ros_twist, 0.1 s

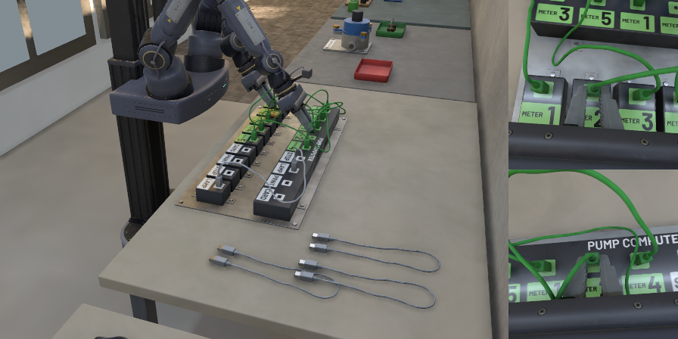R 580 -254 85, 58 0 -81, 0 -100 0, 15. L 417 -115 83, 58 -1 -81, -1 -100 1, 15. Base. Camera 880 -1635 754, -28 82 -50, 95 32 0

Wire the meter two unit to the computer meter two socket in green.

right_twist: {linear: {x: -0.005, y: 0.006, z: -0.010}, angular: {x: 0.00, y: 0.00, z: 0.00}}
right_gripper: {position: 0.000}
left_twist: {linear: {x: 0.000, y: 0.000, z: 0.000}, angular: {x: 0.00, y: 0.00, z: 0.00}}
left_gripper: {position: 0.000}
cmd_vel: {linear: {x: 0.000, y: 0.000}, angular: {z: 0.00}}
